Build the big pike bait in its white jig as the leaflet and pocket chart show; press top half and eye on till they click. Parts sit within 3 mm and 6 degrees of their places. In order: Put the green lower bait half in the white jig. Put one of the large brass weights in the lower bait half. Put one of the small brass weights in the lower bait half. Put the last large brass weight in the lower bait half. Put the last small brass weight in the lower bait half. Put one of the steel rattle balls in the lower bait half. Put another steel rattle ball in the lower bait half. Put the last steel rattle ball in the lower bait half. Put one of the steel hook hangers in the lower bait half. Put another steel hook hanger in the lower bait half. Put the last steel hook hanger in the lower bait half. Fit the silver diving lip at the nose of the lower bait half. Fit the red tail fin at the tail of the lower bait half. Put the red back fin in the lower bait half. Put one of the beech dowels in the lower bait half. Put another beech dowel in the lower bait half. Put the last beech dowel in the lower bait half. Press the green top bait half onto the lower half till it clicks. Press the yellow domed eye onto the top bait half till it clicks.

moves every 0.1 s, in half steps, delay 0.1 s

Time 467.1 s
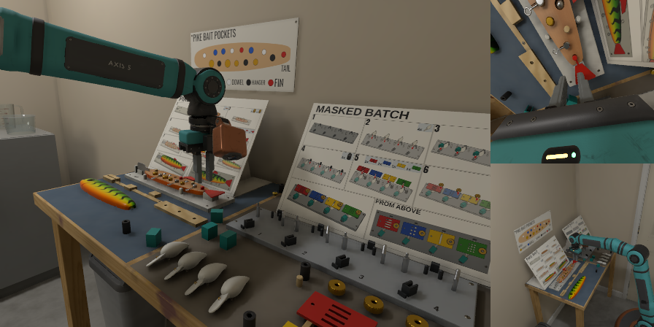C515 R476561424500600501581500559021

R571502382498540499500
R571502382498540499500
R571502382498542499500
R570502384498542499500
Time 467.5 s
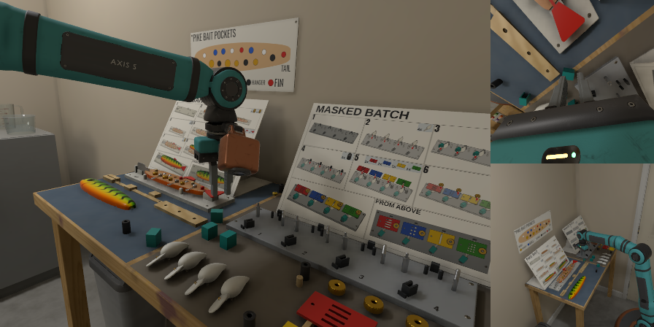C515 R490562401500600501594500534021

R570502384498542499500
R570502384498540499500
R571502382501540498500
R571502382501540498500
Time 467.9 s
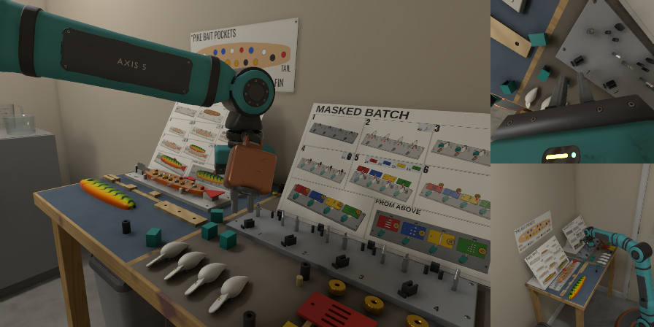C515 R501563384499600500599500512021

R571502382500542500500
R570502386498542499500
R564502393498540499500
R552512413498530499500
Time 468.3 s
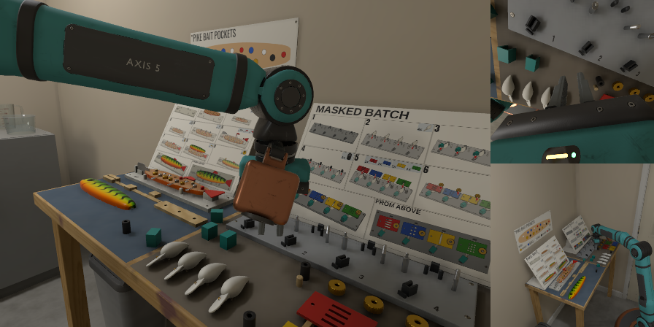C515 R515564361500600501599500484021

R538518434498518499500
R524520457498508499500
R513518475
R506512485
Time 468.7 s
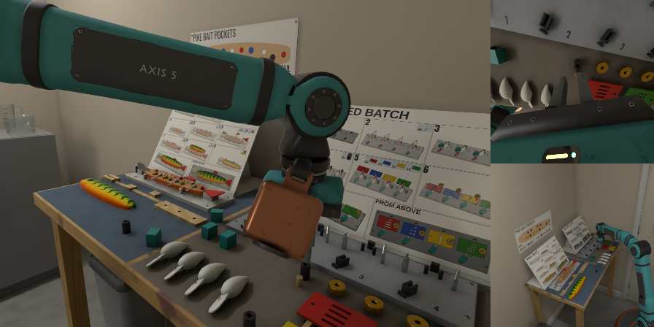C515 R522566350500600500596500473021

R502508492
hold
hold
hold
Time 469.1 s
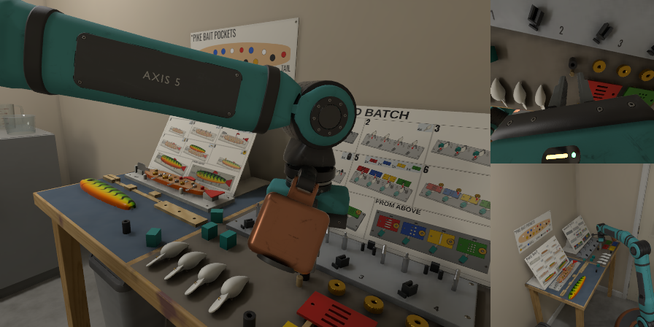C515 R523569348500600500596500473021

R499508498
R501518498
R501526498
R500526500
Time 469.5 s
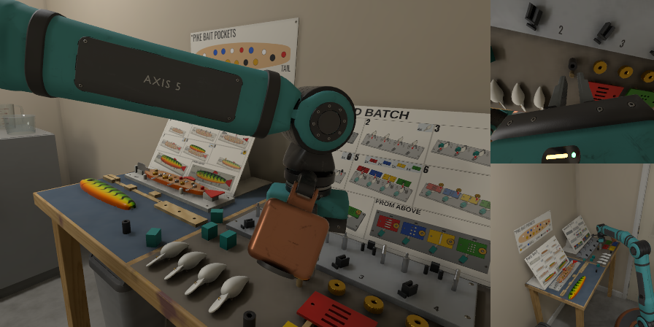C515 R523572348500600500596500473021

R498518499
hold
hold
R499498498
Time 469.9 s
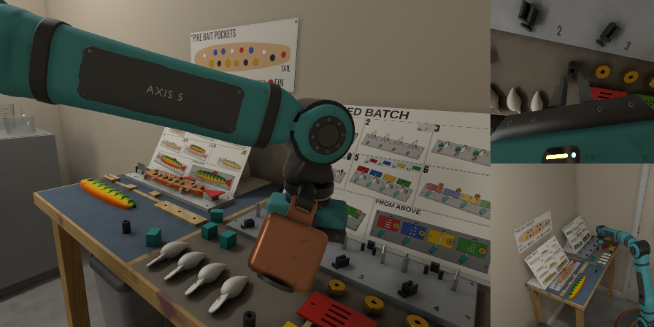C515 R523574349500600500596500473021

R499498498502500501479
hold
hold
hold
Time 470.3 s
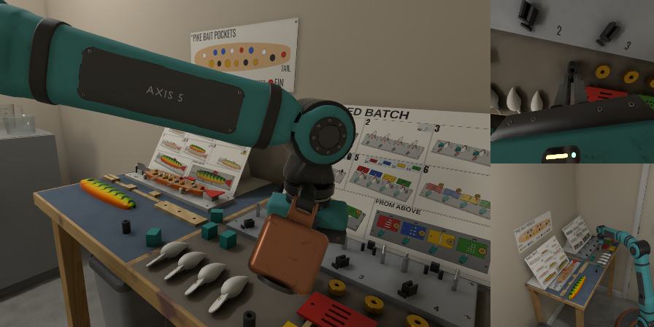C515 R523574349500600501596501473009

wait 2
R496468501
R492444508
R475434531501492498500
R457448559501482498500
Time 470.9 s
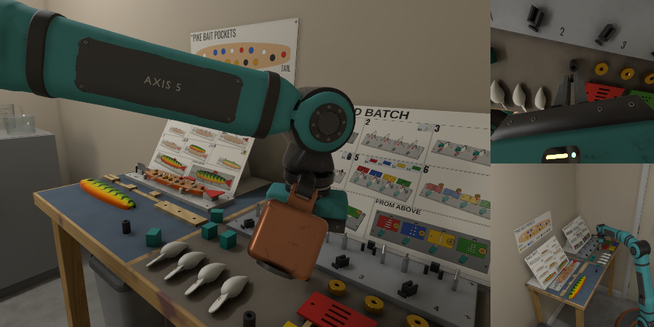C515 R522569350500600500596500473009

R438470585500472500500
R429482601500468500500
R423490608500466500500
R423492610500466500500
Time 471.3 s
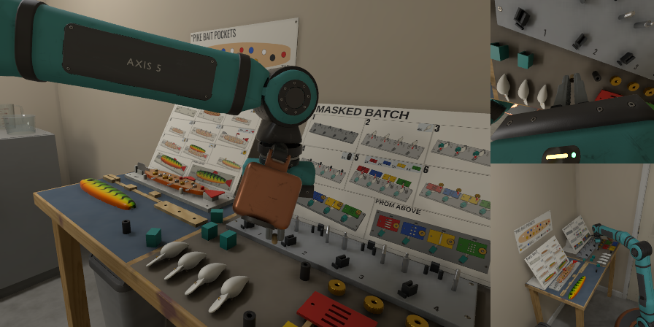C515 R510563367500600500600500491009

R421492611502466501500
R421492611502466501500
R421494611502466501500
R421492609502466501500
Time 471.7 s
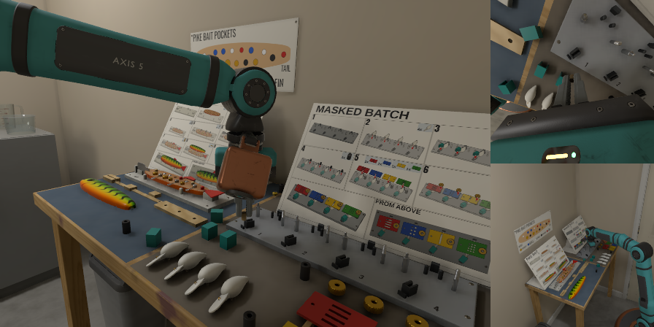C515 R497563387501600500599500513009

R421492609502468501500
R423492610502468501500
R422492612502466501500
R421492611500466500500
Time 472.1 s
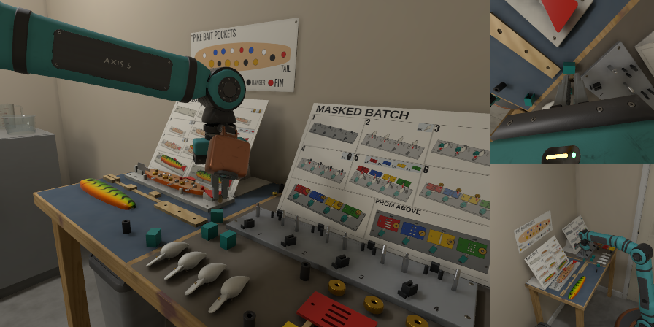C515 R485562404501600500595499530009

R421492611500466500500
R421492609502466501500
R423492610502466501500
R423492610502466501500
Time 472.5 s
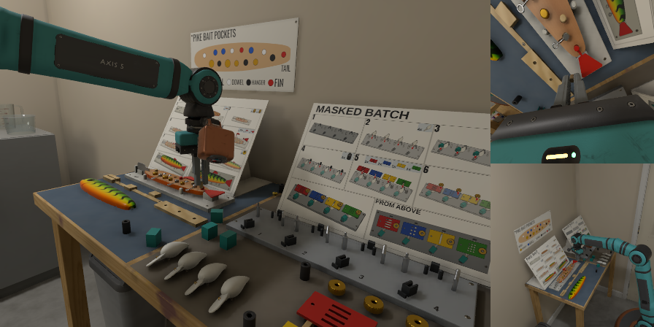C515 R471561424501600500587500549009

R422492612502468501500
R421492611502466501500
R423494608501466502500
R427494601502468501500
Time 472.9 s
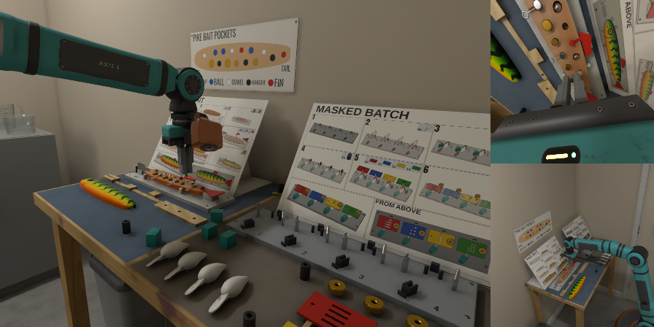C515 R458560444501600500575500566009

R443504580502476501500
R461512554502484501500
R480520528
R491522512
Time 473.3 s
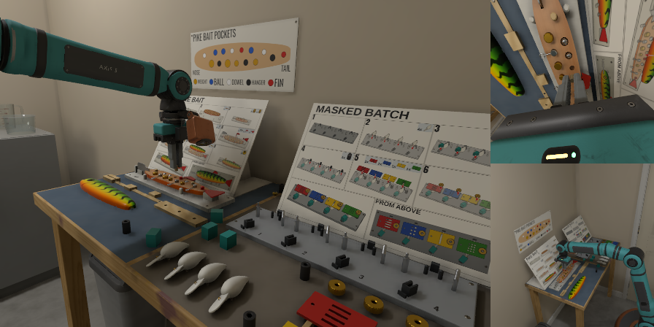C515 R449562458500600500565500576009

R495516503
R496510499
R499506498
R499504498
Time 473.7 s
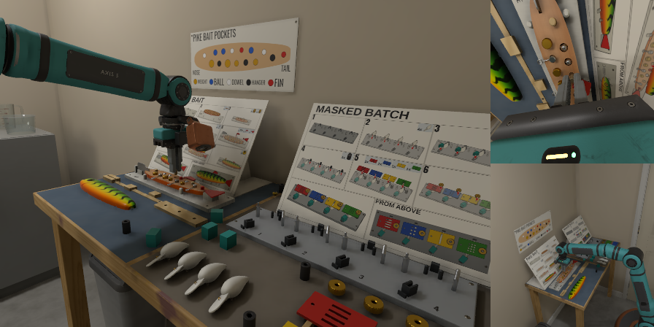C515 R448565459500600501564500576009

hold
hold
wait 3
R497500497
R497504497500498500500
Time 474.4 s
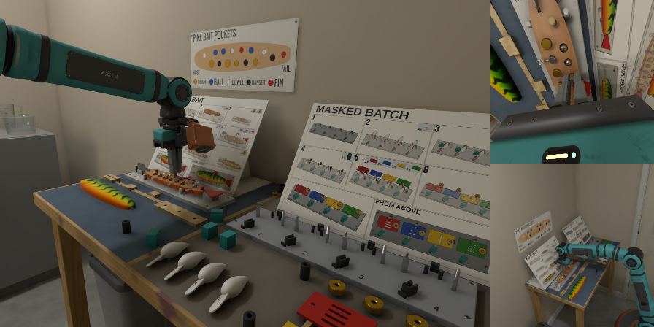C515 R448566459500600501564500576009

R497508497
R498510499
R498510499
R498508499
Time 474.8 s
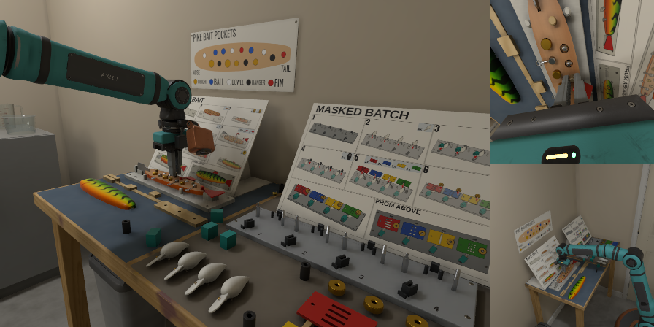C515 R448568459500600500564500577009

R499504498
hold
hold
hold
R499496498500500500510
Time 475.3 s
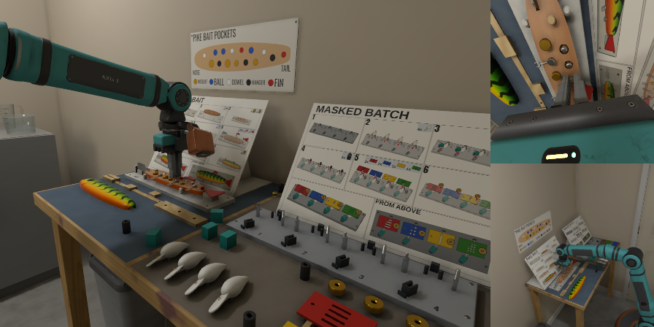C515 R448569459500600500564500577009

R499496498500500500505
hold
hold
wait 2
R497472497
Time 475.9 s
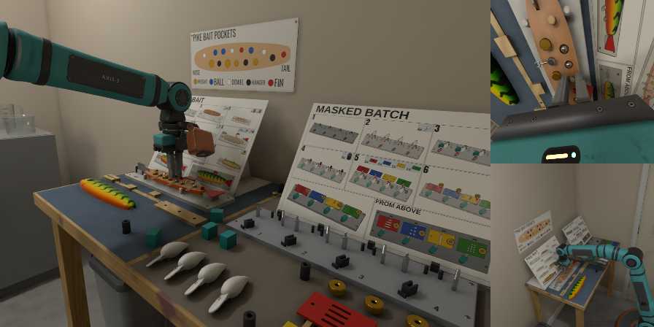C515 R448569459500600500564500577014

R489448495
R459442485
R423458471500498500540
R394482461500498500540
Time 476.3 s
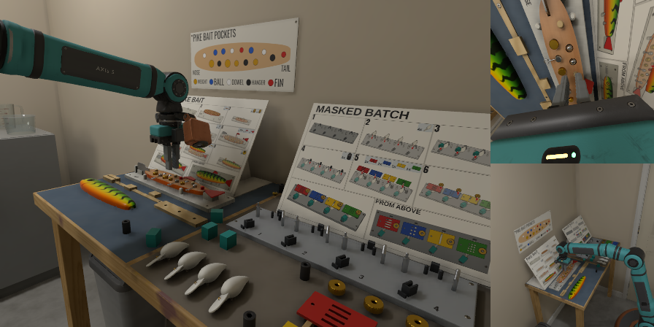C515 R444562458500600500564500577014

R383492456500498500540
R379498457500498500531
R379500457
R379504457500496500500
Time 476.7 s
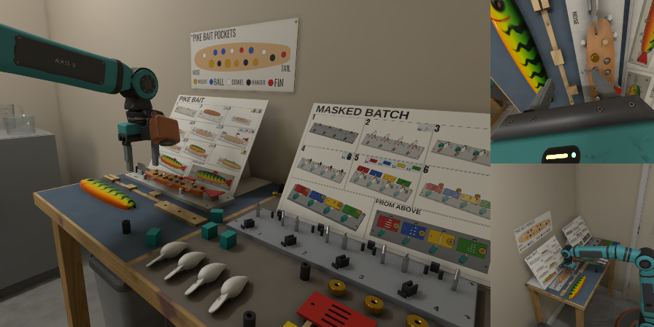C515 R421561450500600500563499578070

R385510457
R406520464
R431528473
R460528485
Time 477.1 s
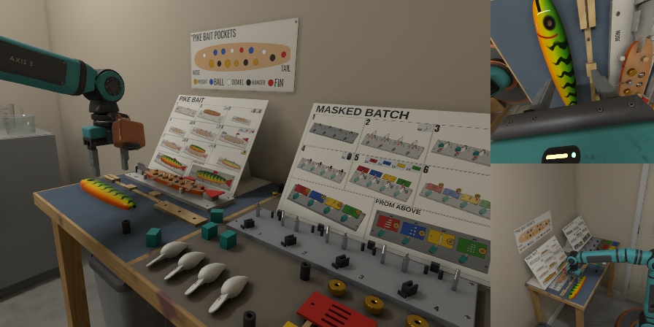C515 R405563444501600500562499579070

R477522492
R489512495
R493506496
hold
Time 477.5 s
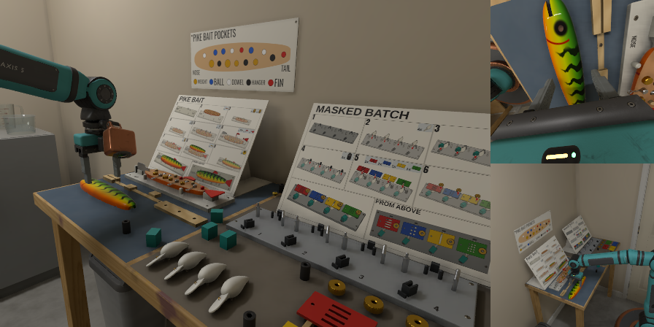C515 R401568443500600500562500579070

hold
hold
R495514497500504500500
R491530494500506500500
R489538493500506500500
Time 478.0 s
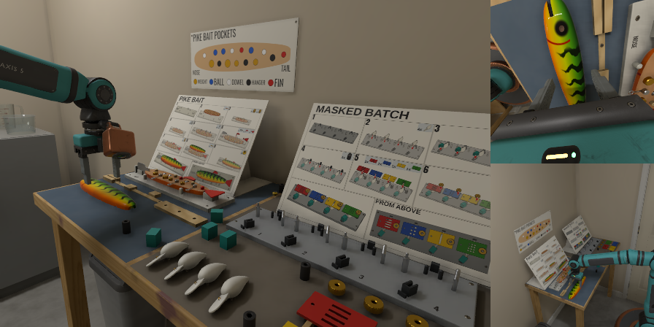C515 R401568443500600500562500578070

R493532496
R497522497
R499516498
R499510498
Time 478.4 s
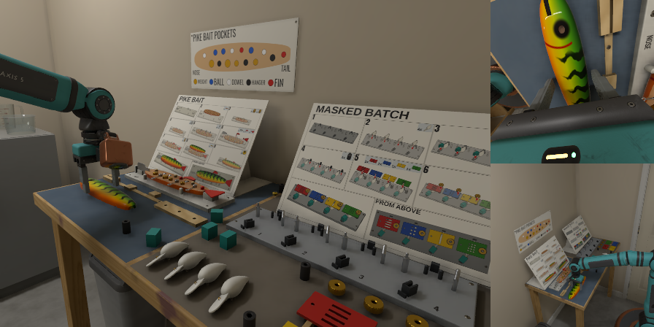C515 R400574442500600500564500577070

hold
hold
hold
R499498498500500500460
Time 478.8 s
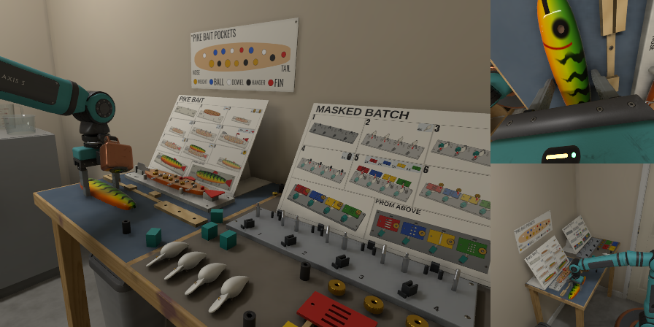C515 R400576442500600500564500577070

R499498498500500500460
R499498498500500500460
R499498498500500500490
R499498498500500500490
R499498498500500500490
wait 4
R498470499
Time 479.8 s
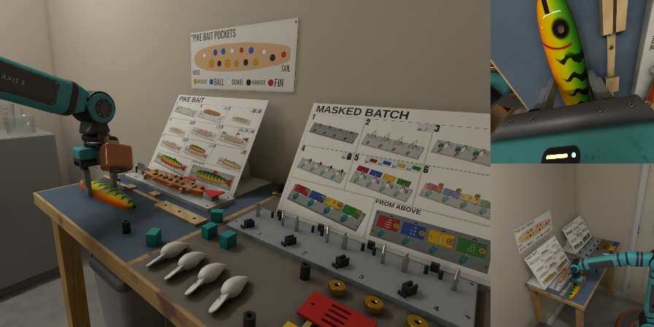C515 R400576442500600500564500577059

R502442501
R525418509
R554418516
R587442530
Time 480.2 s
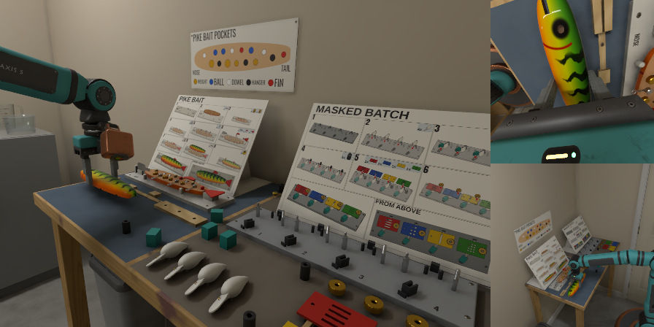C515 R402567443500600500564500577059

R608466537
R621486543
R625490544
R622490541
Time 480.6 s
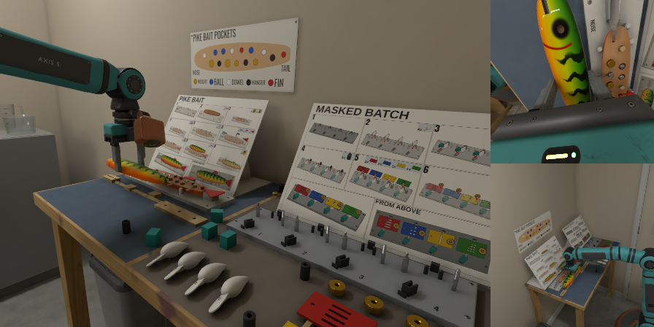C515 R421561450499600500564501577059

R614492539
R593498531
R568506524
R536514512
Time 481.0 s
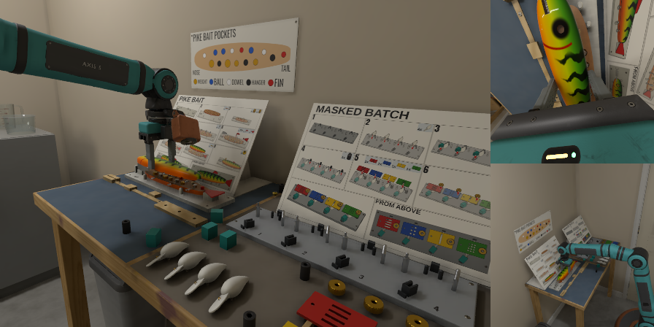C515 R442561457499600500564501577059

R515516504
R504514499
R501510498
R499506498
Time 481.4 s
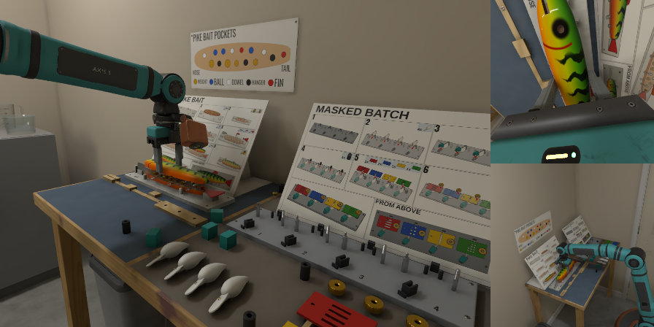C515 R444564458500600500564500577059

R499502498
hold
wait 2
R497498497
R497500497
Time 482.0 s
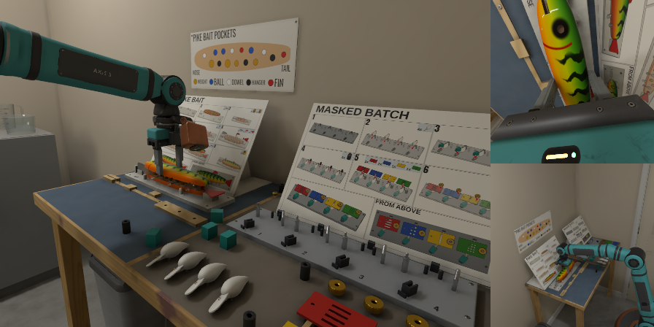C515 R444565458500600500564500577059

R497504497
R499508498
R499510498
R499510498
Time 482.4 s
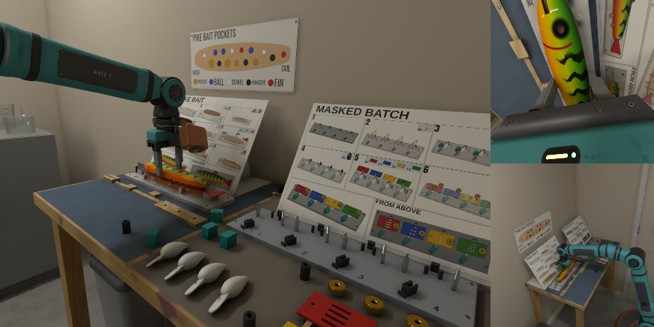C515 R444566458500600500564500577059

R499508498
R499504498
hold
hold
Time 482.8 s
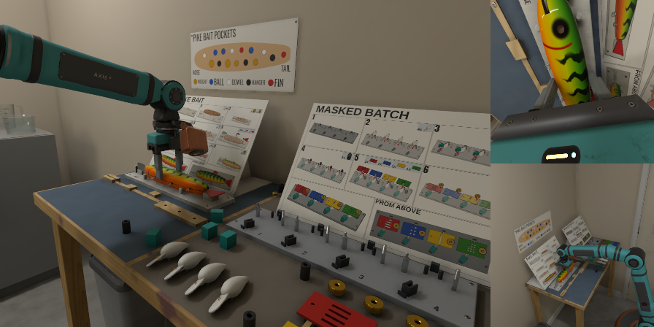C515 R444568458500600500564500577059

hold
R498502499
R498508499
R499510498
R499514498
R499516498
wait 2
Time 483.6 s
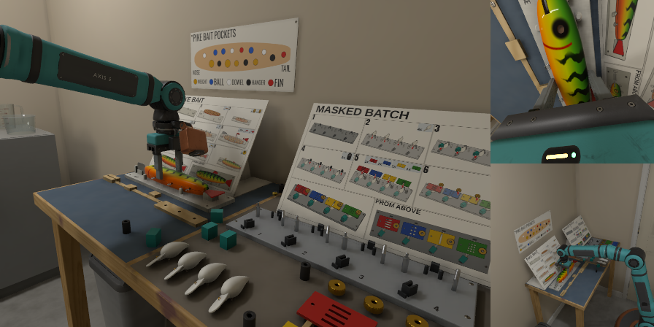C515 R444568458500600500564500577059

hold
R499506498
R499498498
R499496498
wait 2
R499496498500500500510
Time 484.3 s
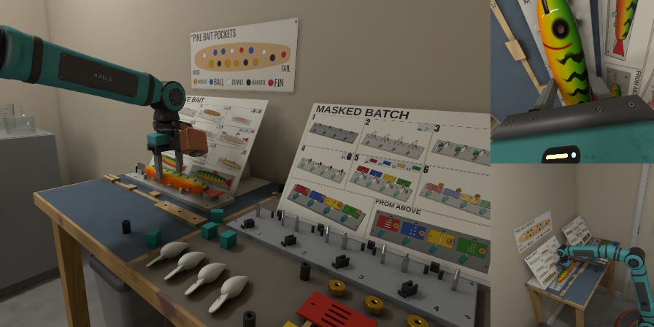C515 R444568458500600500564500577059

R499496498500500500509
hold
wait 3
R499468498
R502444494
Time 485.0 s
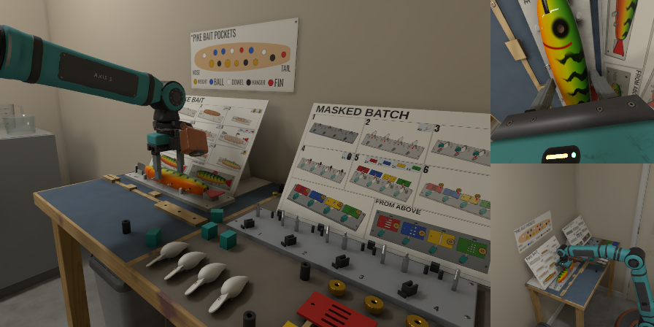C515 R444568458500600500564500577068

R510436484502512501500
R522454473502524501500
R533474463502536501500
R539486457502542501500
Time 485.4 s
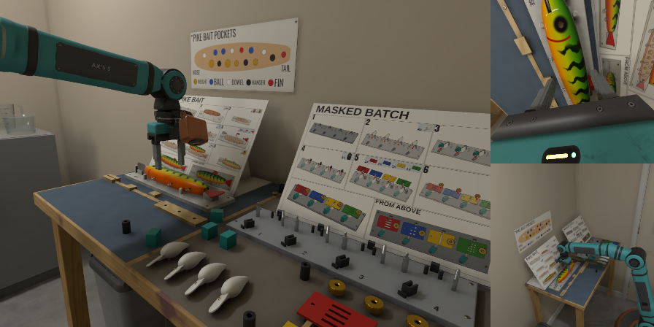C515 R446560456500600501569500573068

R542492451504546501500
R542494451504546501460
R543496449504546501460
R542496451502546501465
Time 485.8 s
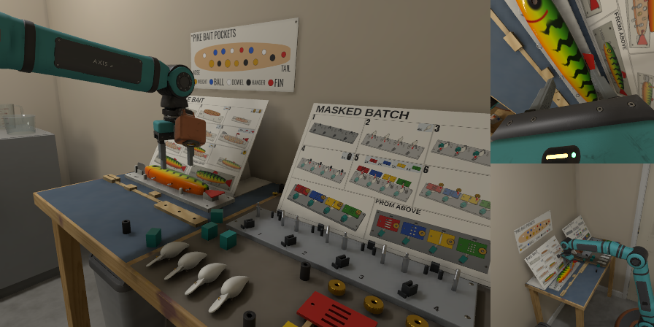C515 R453558448500600503585499552061

R542494451502546501500
R542494451502546501500
R544494452502546501500
R543496454502546501500
